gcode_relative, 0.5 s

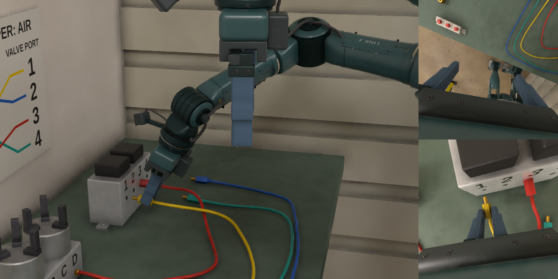R 635 -211 59, 43 -5 -90, -18 -98 -3, 15. L 439 297 382, 0 0 -100, 0 -100 0, 110. Base. Camera 423 1000 596, 7 -94 -32, -100 -7 -1

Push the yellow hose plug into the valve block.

T1 G91 G1 X6.8 Y-2.8 Z0.3 A0.8 B4.4 C0.0 S0.4
